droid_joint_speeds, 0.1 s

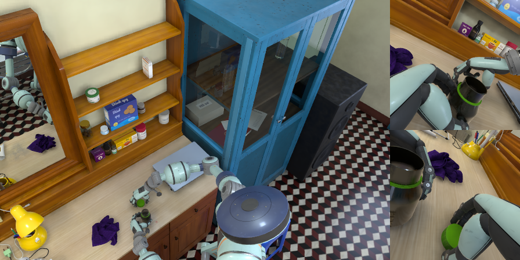R joints 26 58 -34 98 57 -53 7, 552 -355 16, -1 0 -100, 94 34 -1, 51, tips 15 14 125, 24 79 126, 6 80 126, -10 40 66. L joints 41 0 -60 68 75 -30 27, 509 -249 45, -37 -80 -47, -90 43 0, 50, tips 15 -12 125, 24 -76 126, 7 -77 125, -11 -43 55. Torso joints 372. Camera 249 665 1744, 1 -69 -72, -100 -7 5

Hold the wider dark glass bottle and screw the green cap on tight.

[0.00, 0.00, 0.00, 0.00, 0.00, 0.00, 0.00, 0.59, 0.004, 0.020, 0.000, 0.005, -0.018, 0.001, 0.000, -0.024, 0.001, 0.000, 0.000, 0.000, 0.00, 0.00, 0.00, 0.00, 0.00, 0.00, 0.00, 0.64, 0.000, 0.000, 0.000, 0.000, 0.000, 0.000, 0.000, 0.000, 0.000, 0.000, 0.000, 0.000, 0.000]
